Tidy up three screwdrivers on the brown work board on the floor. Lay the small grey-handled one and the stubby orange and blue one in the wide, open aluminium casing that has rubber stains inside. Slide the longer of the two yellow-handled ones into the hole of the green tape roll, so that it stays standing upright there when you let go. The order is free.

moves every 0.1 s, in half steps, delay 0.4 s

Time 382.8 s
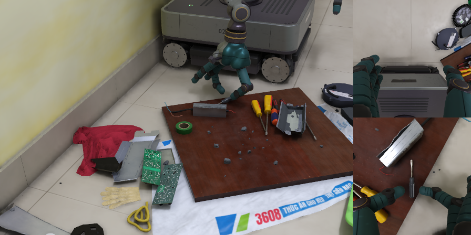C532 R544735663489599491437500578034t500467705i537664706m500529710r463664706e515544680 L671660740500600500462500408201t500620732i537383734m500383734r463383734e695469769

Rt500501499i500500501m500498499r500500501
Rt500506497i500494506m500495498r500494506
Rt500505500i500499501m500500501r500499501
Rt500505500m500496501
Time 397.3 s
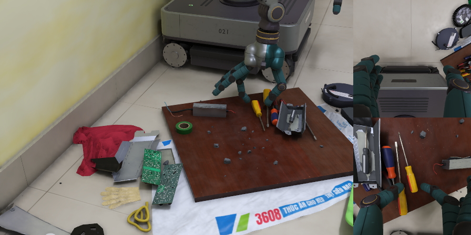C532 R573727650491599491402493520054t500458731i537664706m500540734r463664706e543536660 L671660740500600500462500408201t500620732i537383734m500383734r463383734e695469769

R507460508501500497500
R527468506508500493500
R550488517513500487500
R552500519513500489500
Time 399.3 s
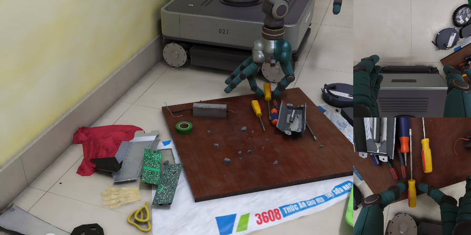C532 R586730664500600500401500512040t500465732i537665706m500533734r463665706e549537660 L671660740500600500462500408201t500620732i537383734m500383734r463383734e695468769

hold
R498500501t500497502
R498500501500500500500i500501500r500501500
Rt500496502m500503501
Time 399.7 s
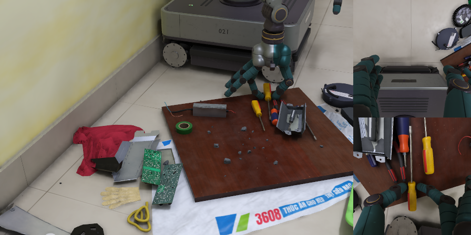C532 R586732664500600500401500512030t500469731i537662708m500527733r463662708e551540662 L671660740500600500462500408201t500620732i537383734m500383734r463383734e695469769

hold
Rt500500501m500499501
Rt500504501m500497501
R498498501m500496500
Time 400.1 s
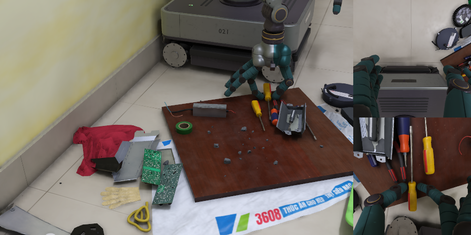C532 R586732664501600500401501512032t500469731i537665705m500529734r463665705e550539662 L671660740500600500462500408201t500620732i537383734m500383734r463383734e695469769

Rt500505500m500495500
Rt500506500m500495500
Rt500506500m500495500
Rt500506500m500501500
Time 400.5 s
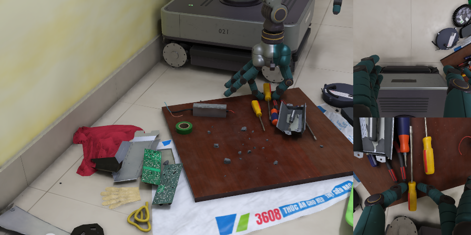C532 R586732664501600500401501512029t500470732i537664706m500527735r463664706e550539662 L671660740500600500462500408201t500620732i537383734m500383734r463383734e695469769

Rt500502499m500498499
Rt500504498i500497502m500493498r500497502
Rt500505497i500491508m500489496r500491508
R496500501t500506498i500489509r500489509
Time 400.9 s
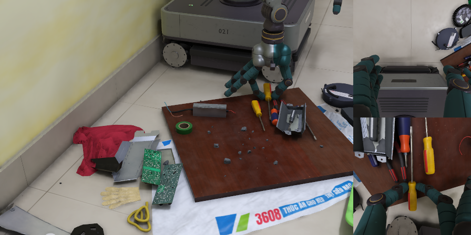C532 R586732664501600500401501512022t500474733i537664706m500525735r463664707e550539662 L671660740500600500462500408201t500620732i537383734m500383734r463383734e695469769

Ri500490508m500491497r500490508
R498496501i500490508r500490508
R497490499i500490507r500490507
R497486499i500489507r500489507
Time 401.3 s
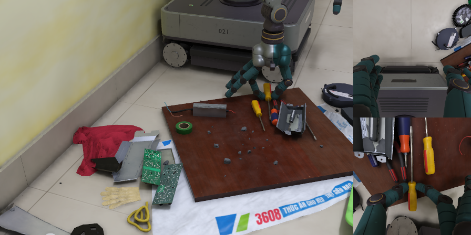C532 R586732664501600500401501512020t500474732i537655714m500523734r463655714e550539662 L671660740500600500462500408201t500620732i537383734m500383734r463383734e695469769

R498482501
R497480503508498499500i500491505r500491505
R497478499515500499500i500490506r500490506e543472469
R499476492515500499500i500489506r500490506e543472471
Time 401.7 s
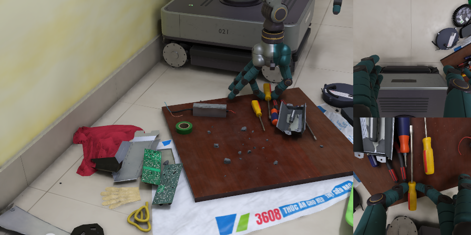C532 R586731664500600500401500512020t500475732i537642723m500523734r463642723e549538661 L671660740500600500462500408201t500620732i537383734m500383734r463383734e695469769

R501478496515500499500e528480482
R500480494515500499500e502492493
R500478494516498499500i500496501r500498501e473502502
R501476497520498498500e458510512
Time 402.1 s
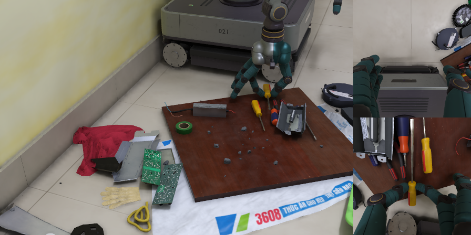C532 R585727664501600508401500512020t500475732i537631729m500523734r463632729e553534656 L671660740500600500462500408201t500620732i537383734m500383734r463383734e695468769

R501476496520500498500i500496501r500499500
R501476496522500497500
R499478496520500496500i500498501r500499500
R499480496517500494500r500497501
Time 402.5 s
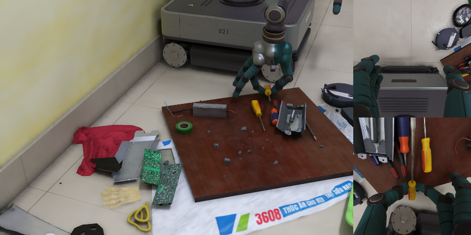C532 R585723663502598521401499512020t500475732i537626731m500523734r463630731e550532655 L671660740500600500462500408201t500620732i537383734m500383734r463383734e695468769

R499486498511500496500
Rr500496501
R500496500
hold
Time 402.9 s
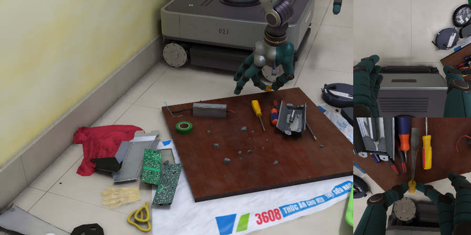C532 R585719663504594535401500511020t500475732i537624732m500523734r463627731e544536660 L671660740500600500462500408201t500620732i537383734m500383734r463383734e695468769

Rt500507497i500502499m500490496r500502499
Rt500513495i500507497m500481493r500507497
R500492500t500520492i500506498m500471487r500506498
R496474499496502501500i500502499r500502499
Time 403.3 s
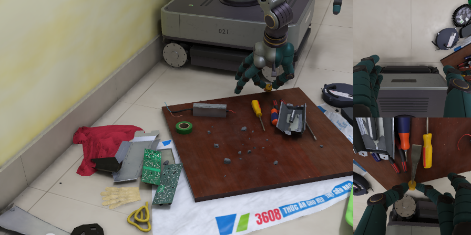C532 R585719662504593536401500512019t500475732i537624732m500523734r463624732e544537660 L671660740500600500462500408201t500620732i537383734m500383734r463383734e695468769

R489450499490502503500i500497501m500471487r500497501
R482436495487504504500i500495502r500496502e474420439
R477432495485504505500r500497501e481420443
R475436494485504505500r500498501
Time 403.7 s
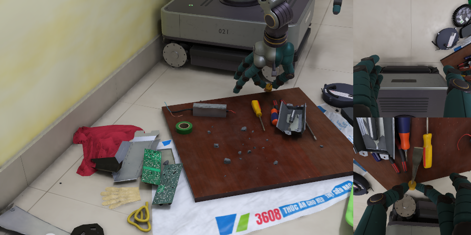C532 R585716662503594533401499513017t500476731i537629730m500522734r463629730e542534658 L671660740500600500462500408201t500620732i537383734m500383734r463383734e695469769

R470448491487504504500e504438461
R465462488487504506500e478466484
R460472486488504508500e458482499
R462472485485506507500
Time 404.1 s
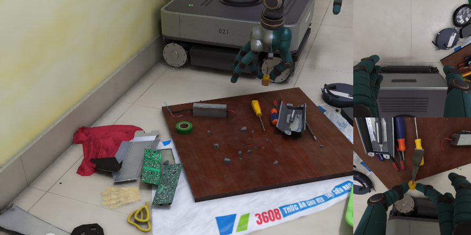C532 R581704661502598521401499515017t500476731i537625732m500522734r463625732e541514643 L671660740500600500462500408201t500620732i537383734m500383734r463383734e695468769

R451478480481506506500
R438484470477506506500
R426488461473508507500e418512533
R419490457467510509500e416518544
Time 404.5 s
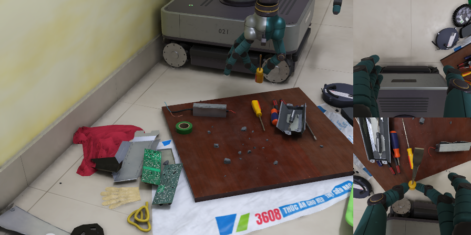C532 R571697656498600507402496519017t500476731i537625732m500522734r463625732e532508641 L671660740500600500462500408201t500620732i537383734m500383734r463383734e695468769

R414490455463510510500e413526556
R410488451463510508500e417528561
R410490451461510509500e426534564
R406490451461510511500e438538567
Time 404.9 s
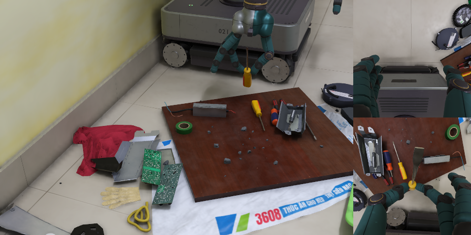C532 R555695647491599486403495525017t500476731i537625732m500522734r463625732e515509648 L671660740500600500462500408201t500620732i537383734m500383734r463383734e695469769

R409492452461510511500
R405494449461508511500
R413508453467508509500
R423526452475506508500
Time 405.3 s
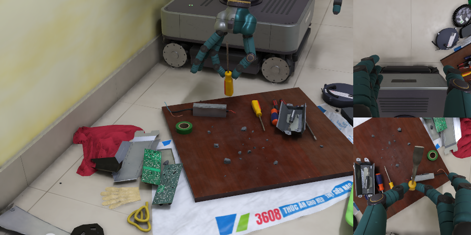C532 R538693636484592465405496532017t500476731i537625732m500522734r463625732e500514660 L671660740500600500462500408201t500620732i537383734m500383734r463383734e695469769

R440538457485504505500
R458536469492502502500
R475524481
hold
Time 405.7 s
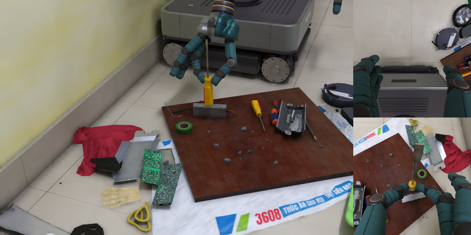C532 R518696623476581446407498538017t500476731i537625732m500522734r463625732e495522670 L671660740500600500462500408201t500620732i537383734m500383734r463383734e695469769

hold
R498496501
hold
R493500498
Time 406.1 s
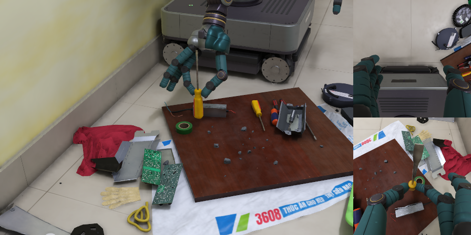C532 R514701619476579444408499538017t500476731i537625732m500522734r463625732e497527673 L671660740500600500462500408201t500620732i537383734m500383734r463383734e695469769

R476502491501500502500
R457508485
R447512479501500502500
R448514481
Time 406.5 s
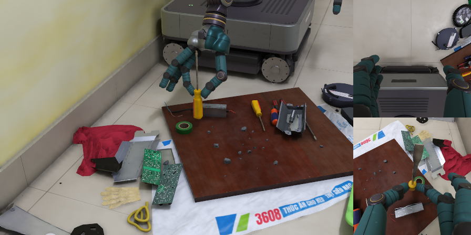C532 R513701619475579444408498538017t500476731i537625732m500522734r463625732e497527673 L671660740500600500462500408201t500620732i537383734m500383734r463383734e695469769

R464516487503500501500
R482518495
R494516502
R499512503
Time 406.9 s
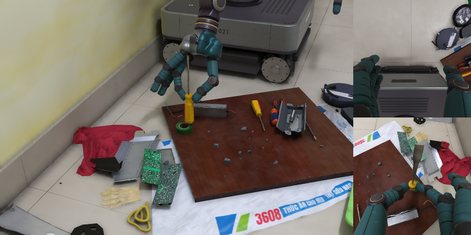C532 R503705615474579444408497538017t500476731i537625732m500522734r463625732e497529675 L671660740500600500462500408201t500620732i537383734m500383734r463383734e695469769

R500510500
R501508502
hold
hold
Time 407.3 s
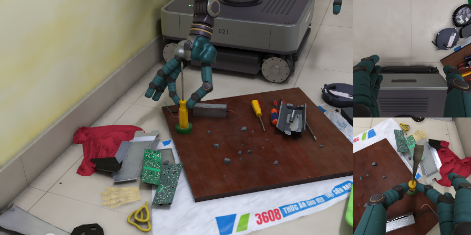C532 R500709614474579445408496538017t500476731i537625732m500522734r463625732e500532676 L671660740500600500462500408201t500620732i537383734m500383734r463383734e695469769

hold
R503494503
R503484503
R499486503500492500500e485492505
R496492501500484500500t500517493i500499500m500478491r500499500
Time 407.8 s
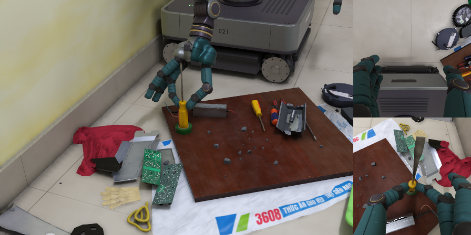C532 R500710614474579445408496538017t500477731i537625732m500521733r463625732e500532676 L671660740500600500462500408201t500620732i537383734m500383734r463383734e695469769

R496504501499486498500t500512495m500484494
R498508501t500494503i500539475m500510506r500540475
R498504501t500497504m500507506
R501498502t500499503m500505505
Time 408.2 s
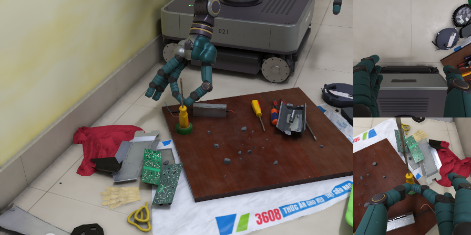C532 R500708614477580444406496533000t500485728i537625732m500507728r463625732e497530676 L671660740500600500462500408201t500620732i537383734m500383734r463383734e695469769

Ri500511491m500500502
Rt500504500m500496500
Rt500505500m500495500
Rt500505500
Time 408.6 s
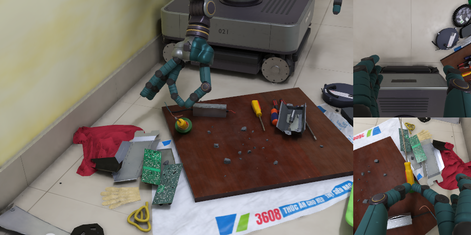C532 R500710614479580443405496530004t500482732i537661709m500514734r463661709e498532678 L671660740500600500462500408201t500620732i537383734m500383734r463383734e695469769

Rt500504498i500499501m500493497r500499501
R500496500t500510496i500491508m500485493r500490508
Rt500504498i500490508m500493497
Rt500503499i500490508m500495499r500490508
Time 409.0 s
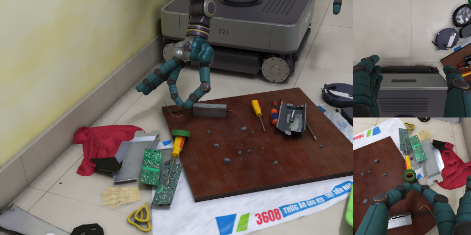C532 R500710614479580443405496530000t500485732i537664707m500511735r463664707e498532678 L671660740500600500462500408201t500620732i537383734m500383734r463383734e695469769

Rt500495502i500495504m500503502
Rt500462511i500503498m500533509r500502498
Rt500422509i500509493m500588506r500509493
Rt500405500i500510491m500594500r500511491
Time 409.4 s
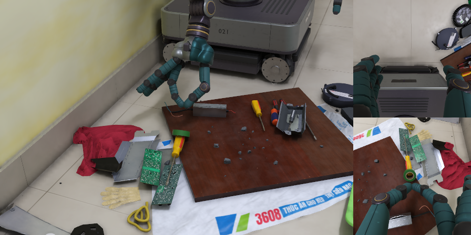C532 R500710614479580443405496530000t500486732i537655714m500510734r463655714e498532678 L671660740500600500462500408201t500620732i537383734m500383734r463383734e695469769

Rt500435495m500563495
Rt500459490m500534491
Rt500480492m500516494
Rt500489496
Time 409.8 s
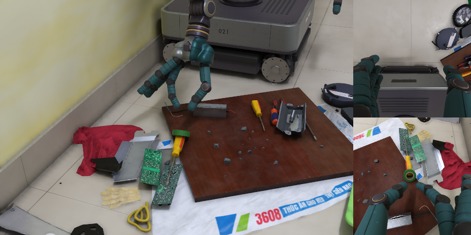C532 R500710614479580443405496530094t500441743i537659712m500563746r463658711e498532678 L671660740500600500462500408201t500620732i537383734m500383734r463383734e695469769

Rt500494498
Rt500497498
Rt500497499
R492496501503502501500t500498499
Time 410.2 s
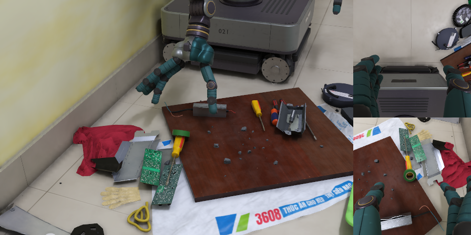C532 R500710614479580443405496530202t500384734i537664707m500615735r463664707e498532678 L671660740500600500462500408201t500620732i537383734m500383734r463383734e695469769

R477494501506504504500
R458492501511508507500
R443492500516512510500
R430492498521514512500
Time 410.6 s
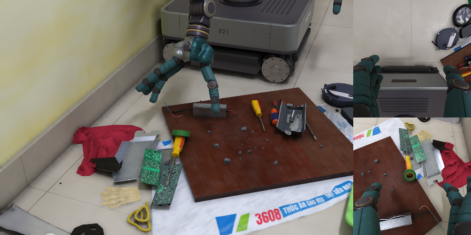C532 R500710614478580444405496531202t500381732i537664707m500617735r463664707e498531677 L671660740500600500462500408201t500620732i537383734m500383734r463383734e695469769

R424492500524514515500
R428494498524514515500
R441506500521514512500
R460516499514510510500
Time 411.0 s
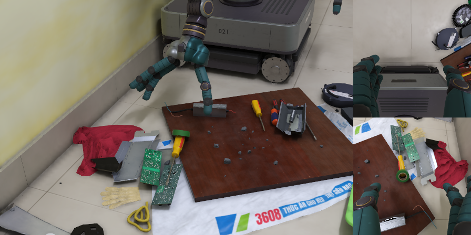C532 R488709615469583454408486537202t500381732i537664706m500617734r463664707e499528672 L671660740500600500462500408201t500620732i537383734m500383734r463383734e695469769

R483522499
R500518500
R502506499
hold
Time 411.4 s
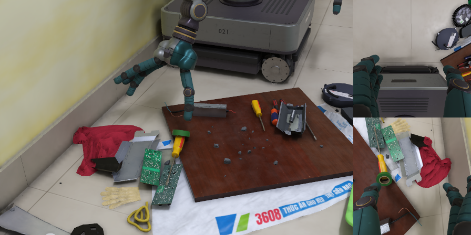C532 R474712615459586468413474542202t500381732i537664706m500617734r463664707e507528667 L671660740500600500462500408201t500620732i537383734m500383734r463383734e695469769

hold
hold
hold
R497502497502500499500
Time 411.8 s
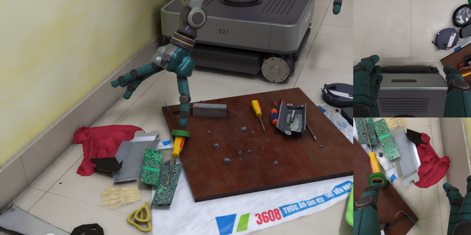C532 R474715614458585469413473542202t500381732i537664706m500617734r463664707e511532668 L671660740500600500462500408201t500620732i537383734m500383734r463383734e695469769

R497510490503502501500
R498512488503502501500
R501510489503500501500
R498510488503500501500
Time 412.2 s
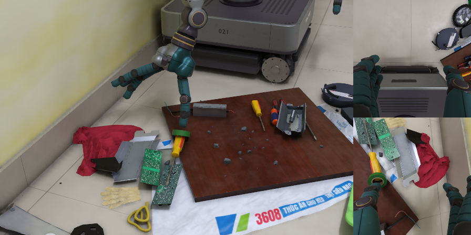C532 R474715614458585470413472542202t500381732i537664706m500617734r463664707e512532668 L671660740500600500462500408201t500620732i537383734m500383734r463383734e695469769

R500510494
R505508503
R506506513
R506506519
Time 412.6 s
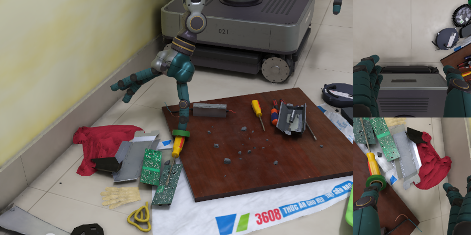C532 R473719611457586473414471542202t500381732i537664706m500617734r463664707e518538671 L671660740500600500462500408201t500620732i537383734m500383734r463383734e695469769

R507504521
R507504523
R507504527
R509502533502500499500
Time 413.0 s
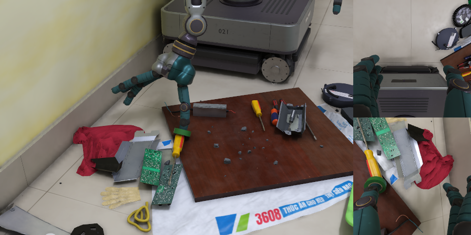C532 R474721613457586472414470542202t500381732i537664706m500617734r463664707e520541673 L671660740500600500462500408201t500620732i537383734m500383734r463383734e695469769

R512498538504500499500
R513496540506500498500
R511496541506500498500
R512496542506502498500
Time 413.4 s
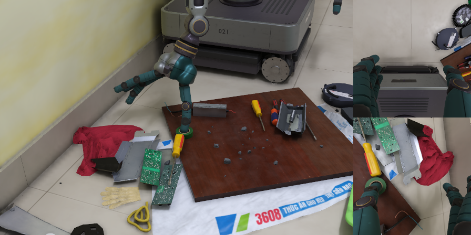C532 R476723619457586473414470542202t500381732i537664706m500617734r463664707e519540673 L671660740500600500462500408201t500620732i537383734m500383734r463383734e695469769

R514496542506502498500
R512496538506500498500
R509496535506500498500
R507496521
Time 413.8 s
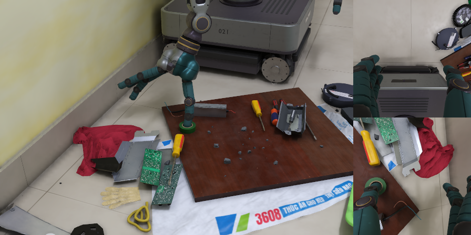C532 R479723628458587476414470541202t500381732i537664706m500617734r463664707e515537671 L671660740500600500462500408201t500620732i537383734m500383734r463383734e695469769

hold
hold
R500496500502500499500
hold
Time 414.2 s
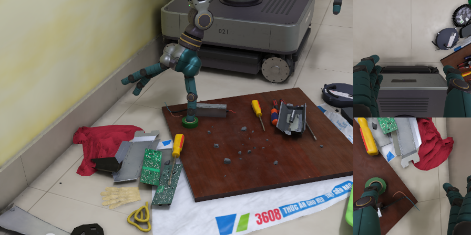C532 R481723635459588478414469540202t500381732i537664706m500617734r463664707e513535670 L671660740500600500462500408201t500620732i537383734m500383734r463383734e695469769

hold
R499486503
R501472504e476478491
R508462504497498497500e461464490
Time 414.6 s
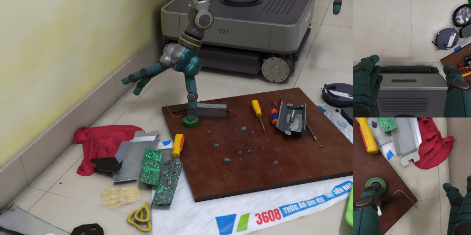C532 R481723635459589479413469539202t500381732i537664706m500617734r463664707e513535670 L671660740500600500462500408201t500620732i537383734m500383734r463383734e695469769

R516458503493496492500
R530454494487494485500
R542460488483490480500
R557488475482490478500
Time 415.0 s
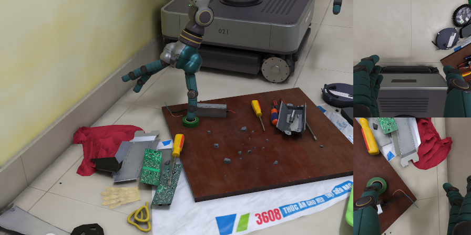C532 R482718635459589478413470539202t500381732i537664706m500617734r463664707e508530668 L671660740500600500462500408201t500620732i537383734m500383734r463383734e695469769

R568518463483490480500
R565528462484490482500
R555524469484492484500
R541516478487494487500
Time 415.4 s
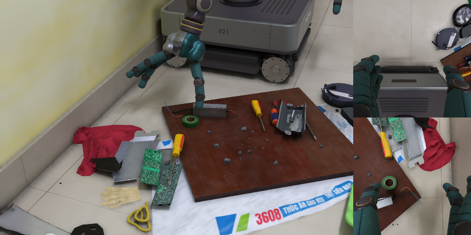C532 R493712631474590465408486536202t500381732i537664706m500617734r463664707e497523670 L671660740500600500462500408201t500620732i537383734m500383734r463383734e695469769

R530512484491494490500
R516504492
hold
R501496502
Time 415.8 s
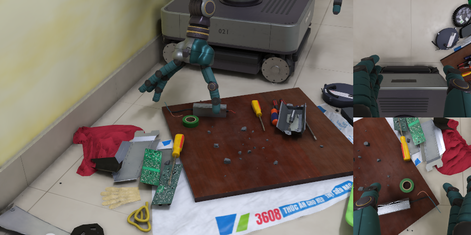C532 R504717624482589458405497532202t500381732i537664706m500617734r463664707e499531676 L671660740500600500462500408201t500620732i537383734m500383734r463383734e695469769

hold
hold
hold
Rt500492495m500498500
